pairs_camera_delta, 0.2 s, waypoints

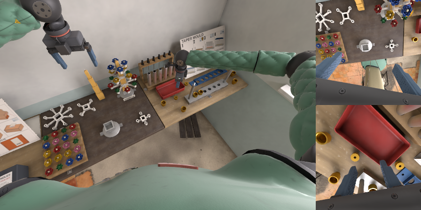R 137 -152 927, 0 52 86, 16 -84 51, 49. L -311 -163 539, 0 52 85, 99 -10 6, 110. Base. Camera 840, 0 -52 -85

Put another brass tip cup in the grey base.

R: position x=-70 y=+65 z=-28 rotation rx=-0.4 ry=-0.2 rz=+0.3 | L: position x=+0 y=+0 z=+1 | base forward=+0 left=+0 turn_left=+0.0
